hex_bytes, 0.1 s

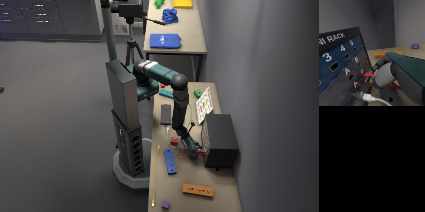R 307 1331 857, 82 57 -7, -10 1 -99, 0, tips 14 37 123, 16 59 125, 7 45 63. Base. Camera 1423, 1 73 69, 100 -2 0

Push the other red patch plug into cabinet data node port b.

81C7F8821800800800FFF7FE7F98197FC7F27F6800800800800800800
